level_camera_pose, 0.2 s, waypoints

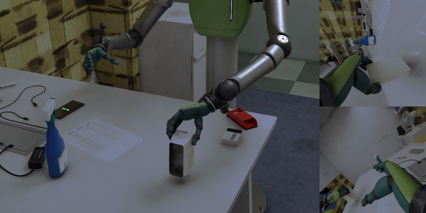R -246 707 1721, 59 19 -78, -77 -15 -62, 96, tips 15 -12 123, 21 106 124, 4 106 125, -13 107 122, -28 104 102. L 47 826 1340, -32 61 -72, 92 1 -40, 63, tips 15 -7 124, 21 -84 125, 4 -85 125, -12 -85 122, -27 -81 109. Camera 984, -2 46 89, 100 4 0
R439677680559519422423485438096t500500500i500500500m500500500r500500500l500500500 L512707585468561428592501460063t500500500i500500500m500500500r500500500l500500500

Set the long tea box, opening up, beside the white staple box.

L519706581468561428592501460048t499494500i500504500m500502500r500501500
